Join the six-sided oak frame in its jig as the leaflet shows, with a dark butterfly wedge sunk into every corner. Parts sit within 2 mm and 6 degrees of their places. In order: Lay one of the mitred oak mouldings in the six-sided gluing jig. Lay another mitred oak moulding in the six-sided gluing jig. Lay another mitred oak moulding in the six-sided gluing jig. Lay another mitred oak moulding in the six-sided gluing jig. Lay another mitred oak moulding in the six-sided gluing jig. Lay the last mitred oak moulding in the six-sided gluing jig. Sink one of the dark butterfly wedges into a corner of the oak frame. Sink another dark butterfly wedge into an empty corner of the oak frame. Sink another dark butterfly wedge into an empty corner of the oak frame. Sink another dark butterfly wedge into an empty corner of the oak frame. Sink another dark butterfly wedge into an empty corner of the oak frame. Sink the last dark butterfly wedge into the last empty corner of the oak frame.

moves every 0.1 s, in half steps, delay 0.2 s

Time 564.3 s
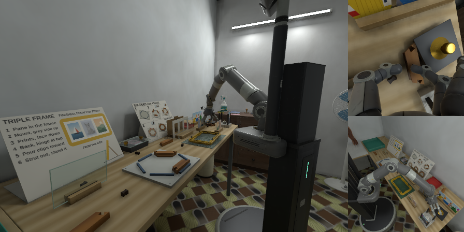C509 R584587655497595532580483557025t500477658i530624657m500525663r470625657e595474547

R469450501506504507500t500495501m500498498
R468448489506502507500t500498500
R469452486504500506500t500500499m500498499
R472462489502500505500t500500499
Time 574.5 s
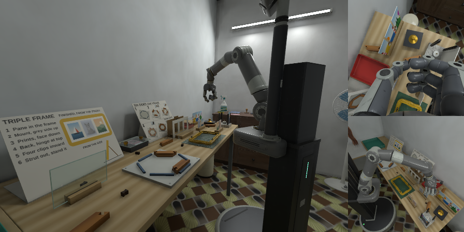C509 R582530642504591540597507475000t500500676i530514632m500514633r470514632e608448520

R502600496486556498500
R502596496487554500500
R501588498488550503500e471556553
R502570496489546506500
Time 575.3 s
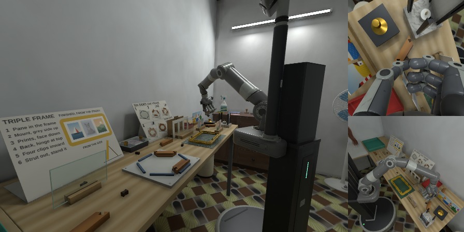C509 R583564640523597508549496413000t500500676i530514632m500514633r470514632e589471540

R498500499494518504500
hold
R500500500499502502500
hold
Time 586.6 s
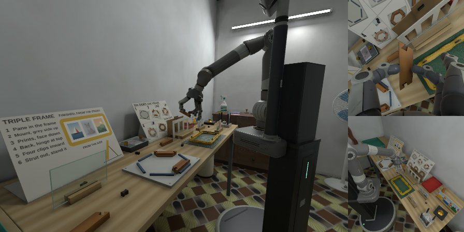C509 R519543522457588519585533541026t500474658i530595676m500523660r470594676e634437486

R446532371495482506500
R446536371496484503500
R445540373498488499500
R442542374500492496500e418516444
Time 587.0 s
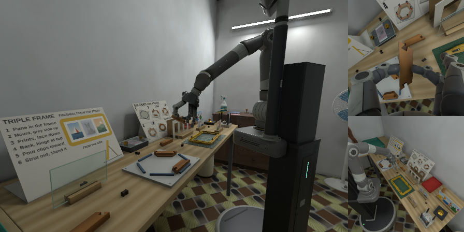C509 R508548493449586507575540553026t500474658i530595676m500523660r470594676e627437483

R440546373502494492500e412524428
R440550373503498488500
R441554382508504484500
R442552393512506479500
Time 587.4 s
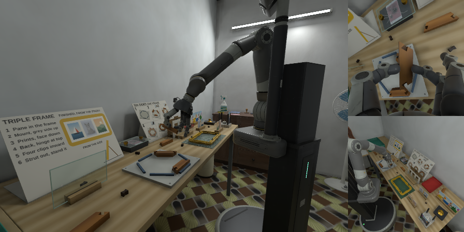C509 R495557465452588504572537559026t500474658i530595676m500523660r470594676e609440471

R444550403513508477500e401566434
R449548416511510476500e401574451
R454542434511510476500e410580451
R458538438511510476500
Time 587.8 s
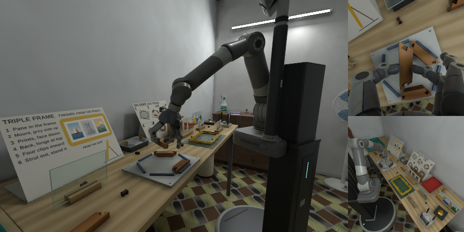C509 R482571439470594514580517557026t500474658i530595676m500523660r470594676e582457450

R461534446510510478500
R466532455510510478500
R472524465508510482500
R480518473507508486500
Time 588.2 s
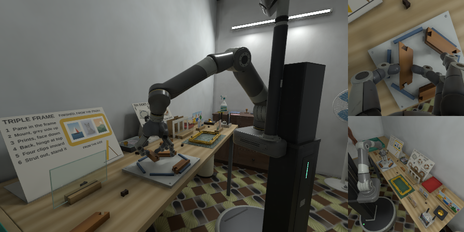C509 R474578428487596523586499551026t500474658i530595676m500523660r470594676e569472442

R487510485
R495504496501500498500
R500498500
hold
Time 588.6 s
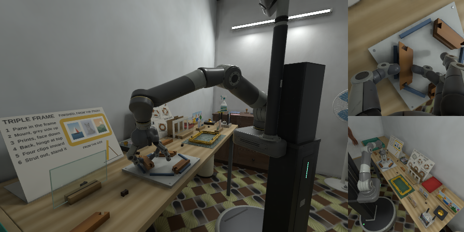C509 R470583422499596529588487546026t500474658i530595676m500523660r470594676e559490436

hold
R497496501
R495496502501502498500
R495500502
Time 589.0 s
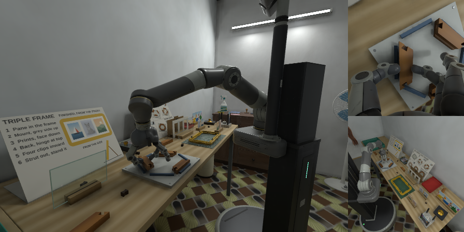C509 R469583422499596529588486546026t500474658i530595676m500523660r470594676e559490436

R496506500501502498500
R499508502501502498500
R499510502
R500512500
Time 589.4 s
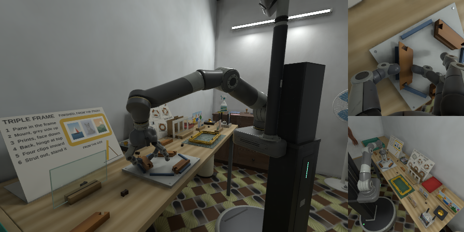C509 R468583422501595530588485545026t500474658i530595676m500523660r470594676e557493436

R501510498
R502510501
R502508501
R500508500
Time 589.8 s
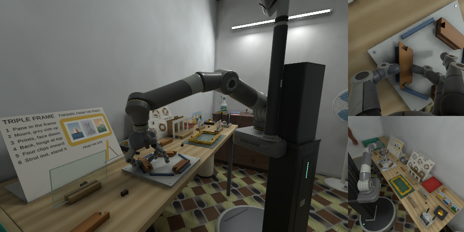C509 R468585422502595530588484545026t500474658i530595676m500523660r470594676e556495436

R500506500
R500504500
hold
hold
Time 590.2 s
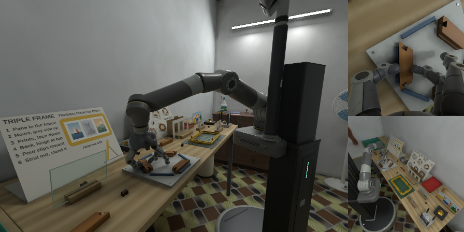C509 R468587422502595530588485545026t500474658i530595676m500523660r470594676e556495436

R500500500
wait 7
Rt500505498m500490495
Rt500502499m500496498
Rt500499500m500501500
Rt500498500m500502500
Rt500496500m500503500
Rt500495500m500505500
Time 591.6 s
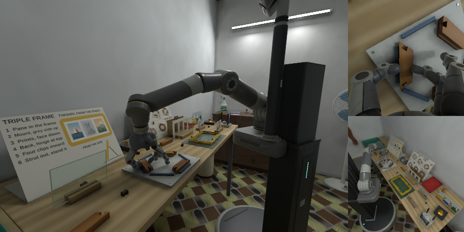C509 R468587422502595530588484545026t500474658i530595676m500523660r470594676e556495436

Rt500495500i500512494m500506500r500512494
Ri500517491m500504500r500517491
Ri500517490r500521488
Ri500515489r500514491
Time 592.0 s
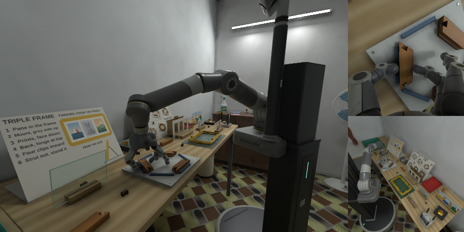C509 R468587422502595530588485545035t500470657i530597675m500528660r470597675e556495436

Rt500498501i500513491m500501500r500511492
Rt500497501m500503500r500509493
R500498500t500497500i500505496
R502484501t500498500i500502498
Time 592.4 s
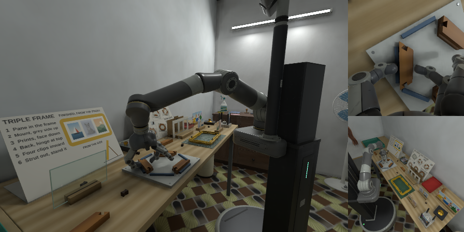C509 R468587422502595530588485545040t500467658i530619662m500530660r470618662e556495436

R503468504499500502500i500503497
R509458518494498508500
R516454532491494514500
R528446549491492514500i500504496
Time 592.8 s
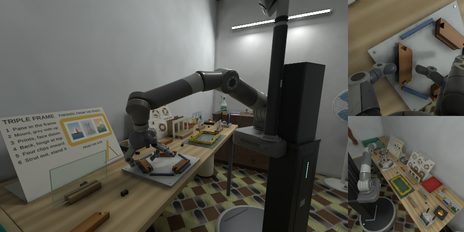C509 R469583422501595530588485545045t500465658i530622660m500533660r470625657e557493436

R536436564496490509500
R538426580496488500500t500499500m500501500
R540422589489486490500i500504496
R538426597480490482500
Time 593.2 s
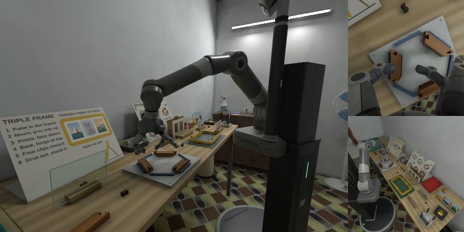C509 R474572432490597524586496551045t500465658i530622659m500533660r470624657e569471444

R535436600469498477500
R528454599457508473500
R524472595450516474500
R516486589446524483500
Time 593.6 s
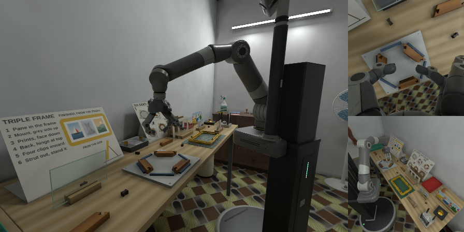C509 R482556452499600509582496557046t500464658i530622659m500534660r470624657e576457461

R513498581445530494500
R512512578450538503500
R510522578459546512500
R506532576474552519500
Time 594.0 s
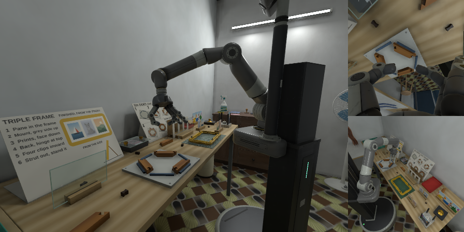C509 R487552471508595470590506542046t500464658i530622659m500534660r470624657e575456481

R505542575491556520500
R501548569509554513500
R499552564527552504500
R496552556537548491500
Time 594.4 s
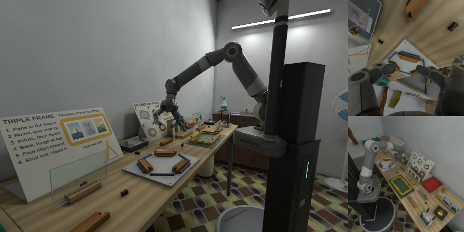C509 R488560489478587456597524499046t500464658i530622660m500534660r470624657e584450490

R493548548542542480500
R491544542544536472500
R489538537540534466500
R488532534533532462500e416572414
